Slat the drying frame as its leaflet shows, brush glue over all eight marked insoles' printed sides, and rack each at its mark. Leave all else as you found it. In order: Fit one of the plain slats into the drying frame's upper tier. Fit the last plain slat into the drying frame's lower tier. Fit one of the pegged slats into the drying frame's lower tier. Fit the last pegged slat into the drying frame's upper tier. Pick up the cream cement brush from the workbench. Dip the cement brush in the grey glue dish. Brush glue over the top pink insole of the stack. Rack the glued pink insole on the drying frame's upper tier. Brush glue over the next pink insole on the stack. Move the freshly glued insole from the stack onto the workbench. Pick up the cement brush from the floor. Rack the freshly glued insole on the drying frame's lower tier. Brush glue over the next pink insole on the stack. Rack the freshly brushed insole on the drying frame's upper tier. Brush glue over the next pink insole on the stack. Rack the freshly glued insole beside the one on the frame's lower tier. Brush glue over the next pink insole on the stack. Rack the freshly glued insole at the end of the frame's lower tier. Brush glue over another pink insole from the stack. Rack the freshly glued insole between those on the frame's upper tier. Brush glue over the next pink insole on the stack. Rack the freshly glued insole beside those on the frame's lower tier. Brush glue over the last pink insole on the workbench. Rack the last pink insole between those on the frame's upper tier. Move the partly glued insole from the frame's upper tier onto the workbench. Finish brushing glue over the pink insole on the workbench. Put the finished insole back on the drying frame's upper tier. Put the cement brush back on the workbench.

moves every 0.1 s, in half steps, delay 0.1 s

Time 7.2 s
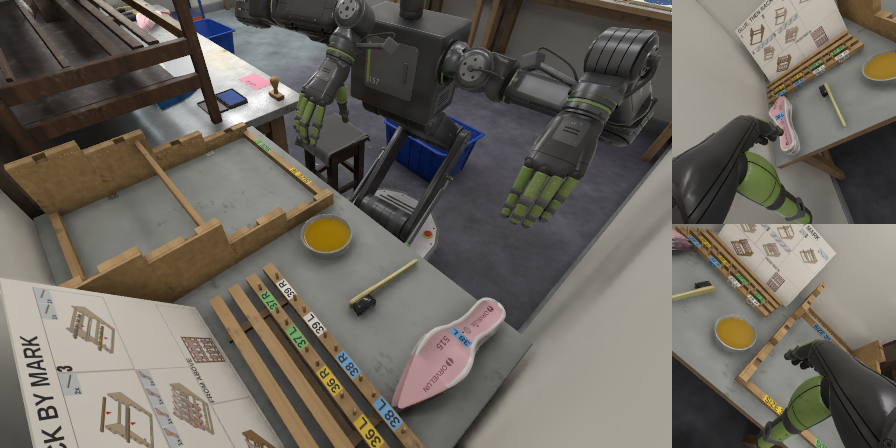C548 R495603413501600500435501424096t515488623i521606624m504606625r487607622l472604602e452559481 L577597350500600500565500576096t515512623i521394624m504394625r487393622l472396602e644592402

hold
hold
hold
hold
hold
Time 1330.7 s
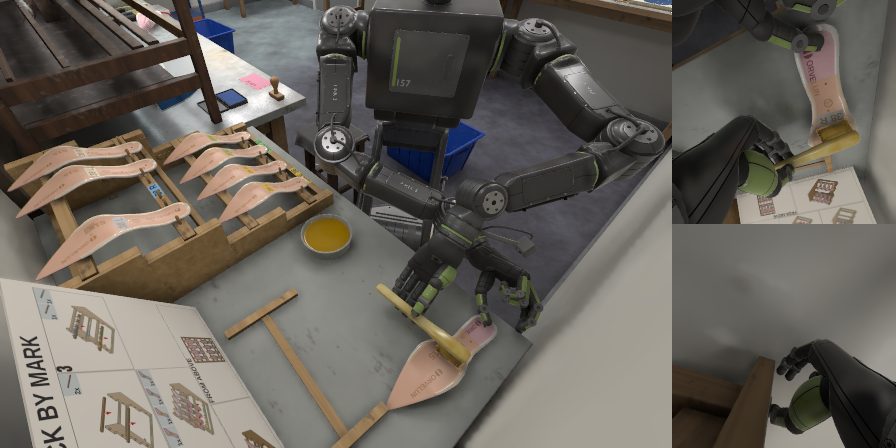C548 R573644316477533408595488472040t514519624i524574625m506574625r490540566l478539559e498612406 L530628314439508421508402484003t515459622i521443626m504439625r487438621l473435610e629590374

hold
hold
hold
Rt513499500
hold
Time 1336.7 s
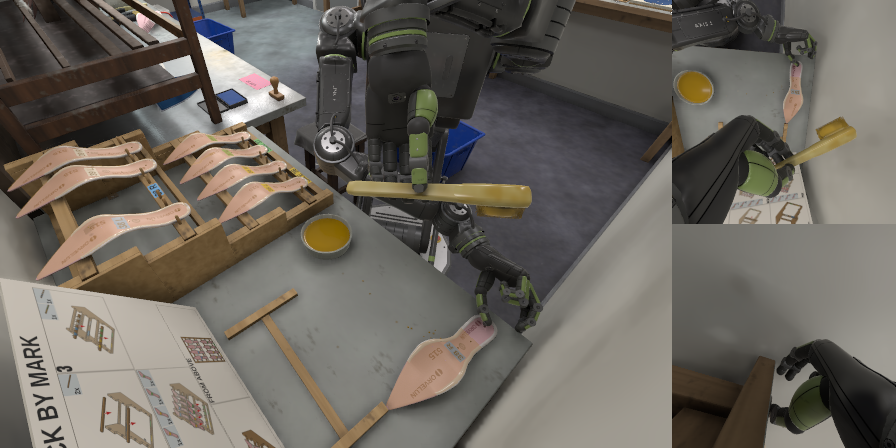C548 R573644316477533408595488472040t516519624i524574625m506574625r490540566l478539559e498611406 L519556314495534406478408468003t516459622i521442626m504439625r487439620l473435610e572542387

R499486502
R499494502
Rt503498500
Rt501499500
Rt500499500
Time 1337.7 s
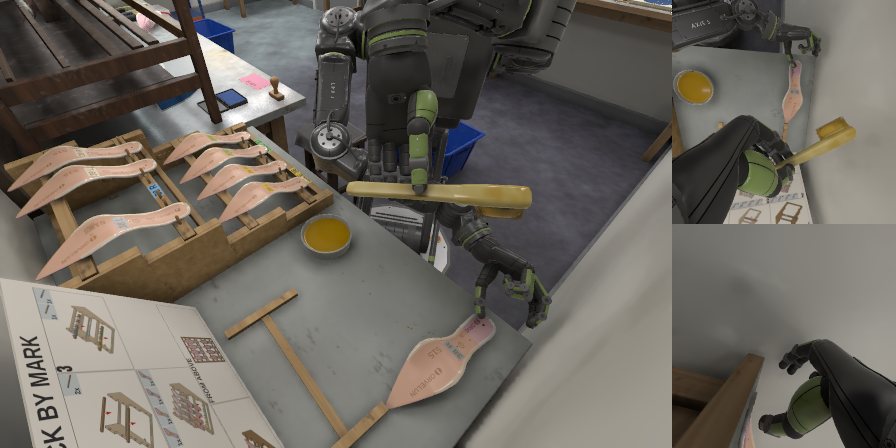C548 R572638317476537410594487469067t517504624i524586625m506586625r490540566l478539559e496608404 L519556314495534406478408468003t516459622i521442626m504439625r487439620l473435610e572542387

R487476499522516490500e502464486
R486472498526518488500
R484472497530520487500
R483476496530520487500
R481478491529520488500
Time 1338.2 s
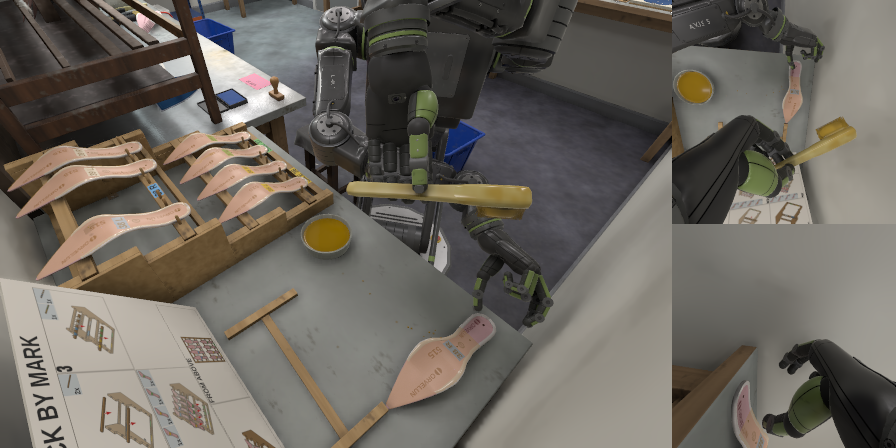C548 R568633316467561428586487450064t515507624i524586625m506586625r490540566l478539559e497598401 L519556314495534406478408468003t516459622i521442626m504439625r487439620l473435610e572542387

R479482490529520488500e512464489
R478484489530520487500e515454486
R476486485530520487500e516460490
R475492483527520487500e522464490
R473496482527520487500e525466493
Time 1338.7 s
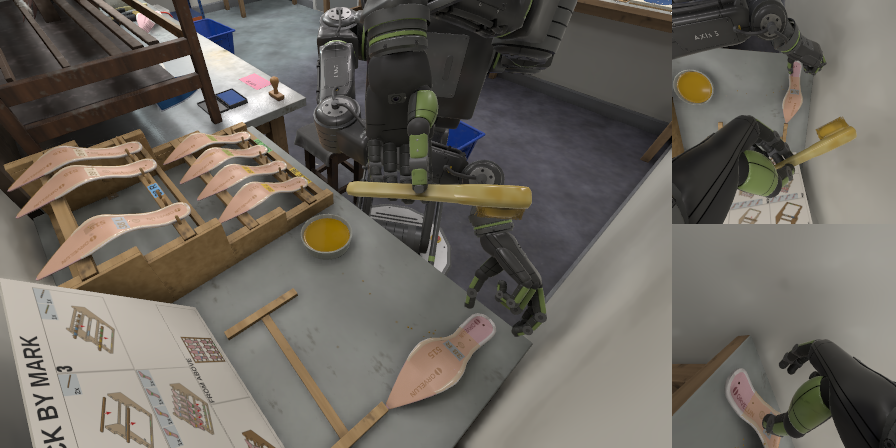C548 R561631313464581454573494432064t515507624i524586625m506586625r490540566l478539559e501588398 L519557314495534406478408468003t516459622i521442626m504439625r487439620l473435610e572542387

R475496480527520487500e534472495
R478496483523516488500e535482496
R485498490517510493500e531488498
R491496495510506495500e518490500
R494498500504504498500
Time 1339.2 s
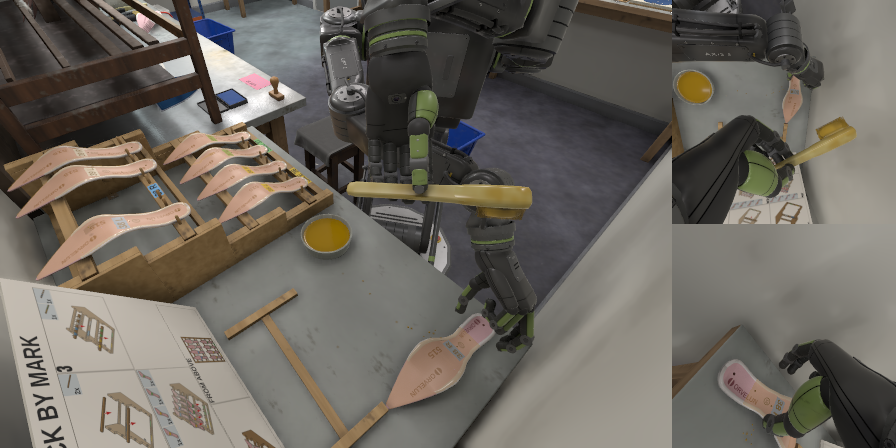C548 R556631309467591476563503423064t515507624i524586625m506586625r490540566l478539559e508583398 L519557314495534406478408468003t516459622i521442626m504439625r487439620l473435610e572542387

hold
hold
hold
hold
hold
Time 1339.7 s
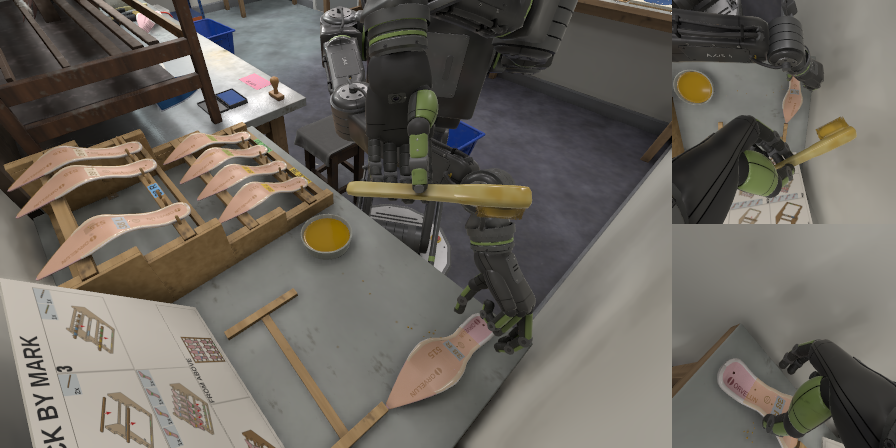C548 R556631309467591477563503422064t515507624i524586625m506586625r490540566l478539559e509583398 L519556314495534406478408468003t516459622i521442626m504439625r487439620l473435610e572542387

R502498504
hold
hold
hold
hold
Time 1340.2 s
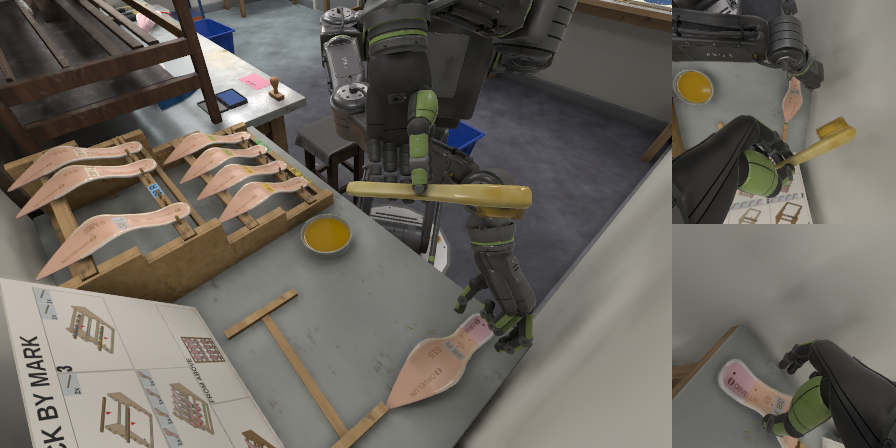C548 R556631309467591476563503422064t515507624i524586625m506586625r490540566l478539559e509583398 L519556314495534406478408468003t516459622i521442626m504439625r487439620l473435610e572542387

hold
hold
hold
hold
hold
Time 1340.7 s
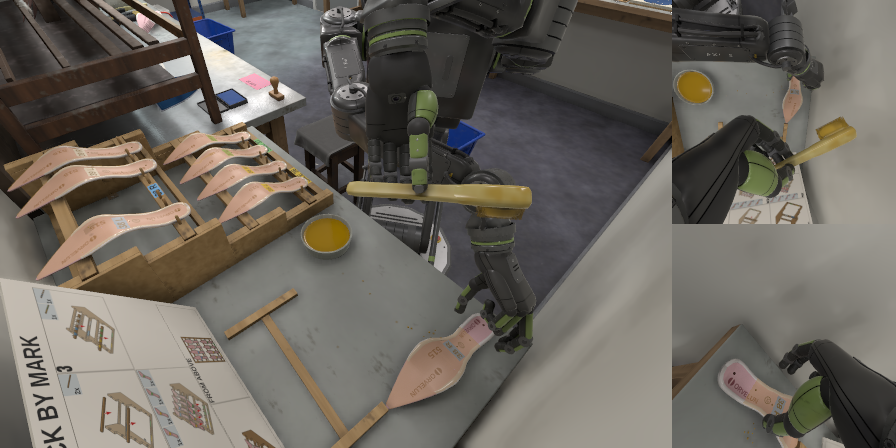C548 R556631309467591476563503422064t515507624i524586625m506586625r490540566l478539559e509583398 L519556314495534406478408468003t516459622i521442626m504439625r487439620l473435610e572542387

hold
hold
hold
hold
hold
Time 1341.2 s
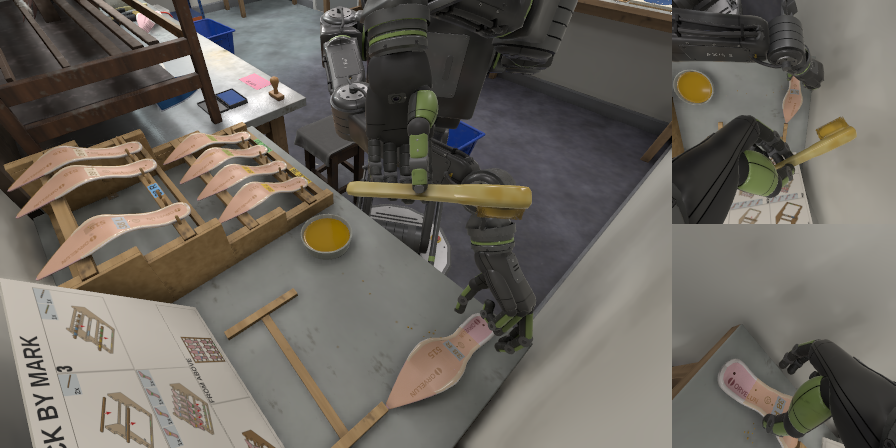C548 R556631309467591476563503422064t515507624i524586625m506586625r490540566l478539559e509583398 L519556314495534406478408468003t516459622i521442626m504439625r487439620l473435610e572542387

hold
hold
hold
hold
hold
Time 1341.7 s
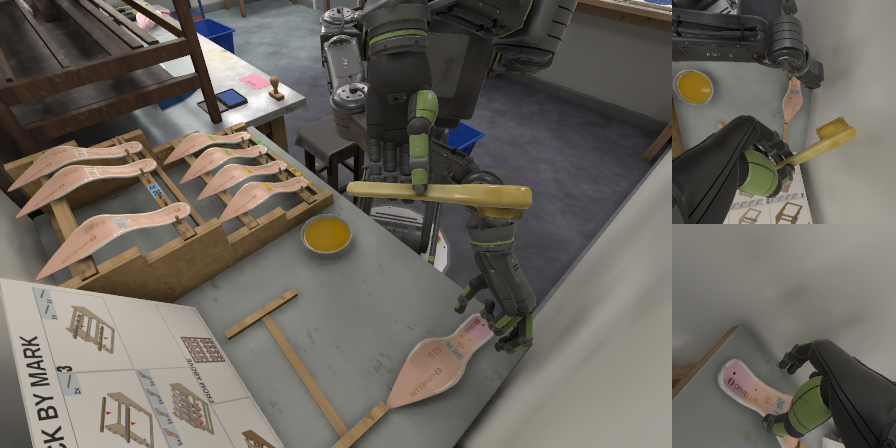C548 R556631309467591476563503422064t515507624i524586625m506586625r490540566l478539559e509583398 L519556314495534406478408468003t516459622i521442626m504439625r487439620l473435610e572542387

hold
hold
hold
hold
hold
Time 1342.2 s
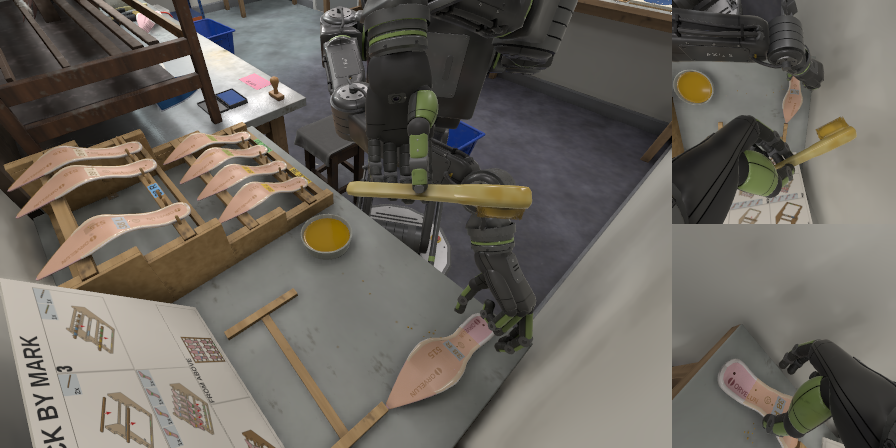C548 R556631309467591476563503422064t515507624i524586625m506586625r490540566l478539559e509583398 L519556314495534406478408468003t516459622i521442626m504439625r487439620l473435610e572542387

hold
hold
hold
hold
hold
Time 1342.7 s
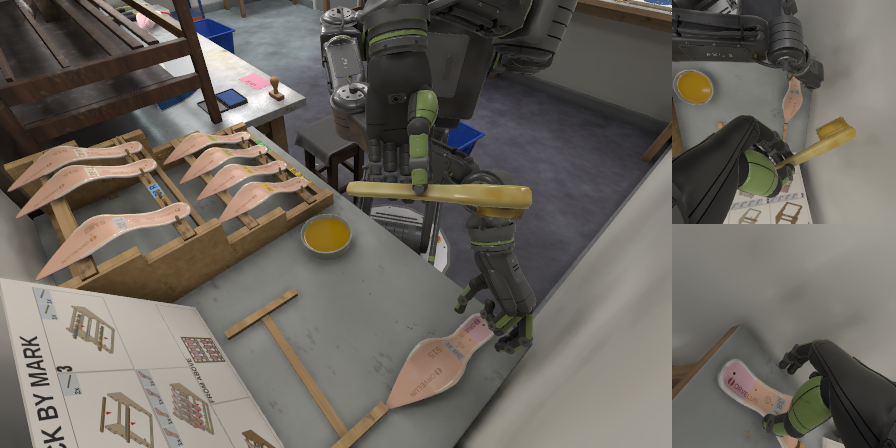C548 R556631309467591476563503422064t515507624i524586625m506586625r490540566l478539559e509583398 L519556314495534406478408468003t516459622i521442626m504439625r487439620l473435610e572542387

R493514499
R487532494
R482542493502500501500
R482540493
R487530494
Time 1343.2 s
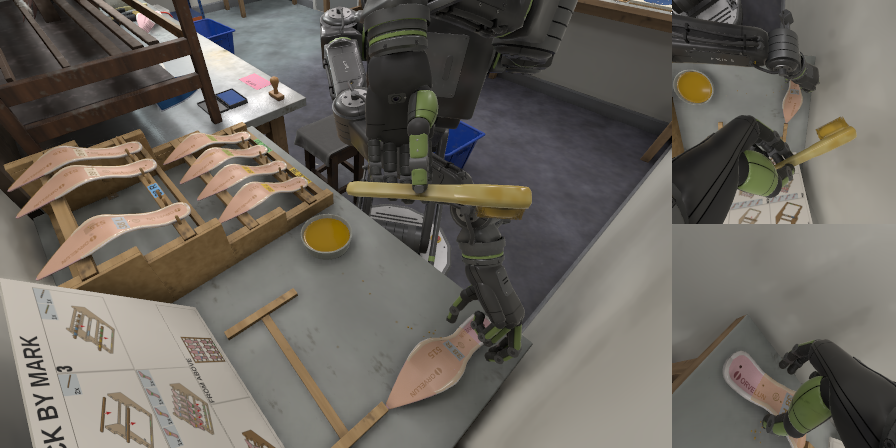C548 R553640307466591477563504422064t515507624i524586625m506586625r490540566l478539559e510587398 L519557314495534406478408468003t516459622i521442626m504439625r487439620l473435610e572542387

R491520498
R496508502
hold
hold
R500498503
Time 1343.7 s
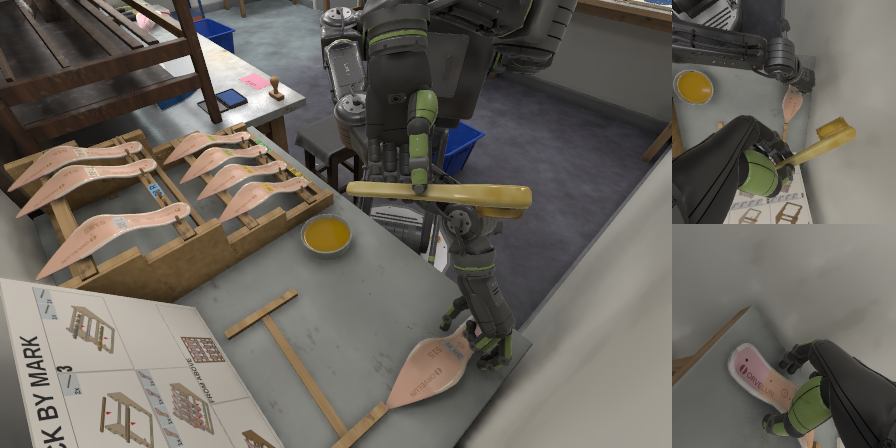C548 R552643307466591477563504422064t515507624i524586625m506586625r490540566l478539559e511588398 L519556314495534406478408468003t516459622i521442626m504439625r487439620l473435610e572542387

hold
hold
hold
hold
Rt502514500i497489500m498491500
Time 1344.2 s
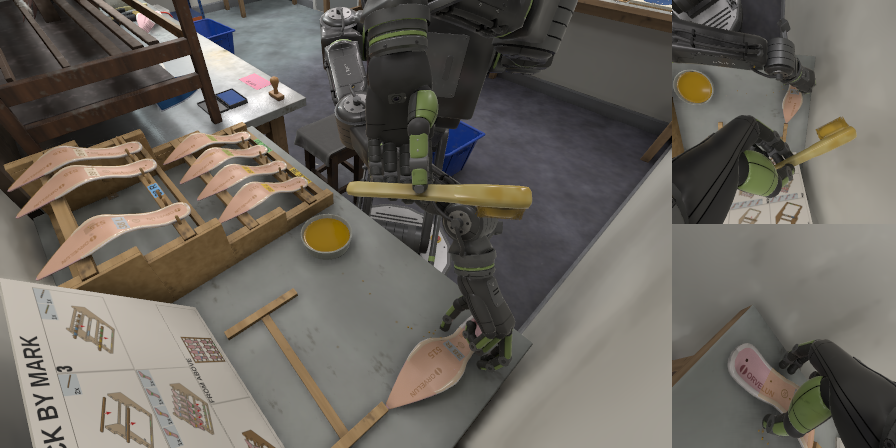C548 R552643307466591477563504422064t515507624i524586625m506586625r490540566l478539559e511588398 L519556314495534406478408468003t516459622i521442626m504439625r487439620l473435610e572542387

hold
Ri498489500m498491500
Ri500494500m499493500
Rt500505500i500493500m500494500
Rt500506500m500491500
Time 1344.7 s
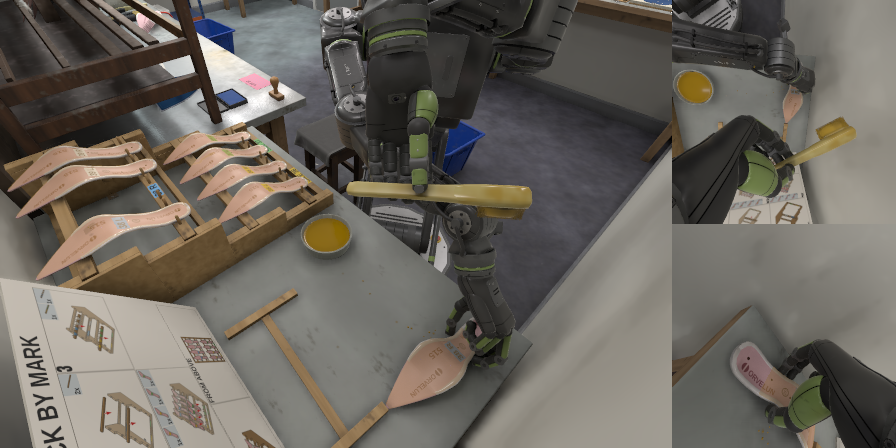C548 R552643307466591477563504422043t517517625i521575626m504576626r490540566l478539559e511588398 L519556314495534406478408468003t516459622i521442626m504439625r487439620l473435610e572542387

Rt500507499m500491499
Rt501508499m500490499
Ri500498499m500490497
Ri500499500
hold
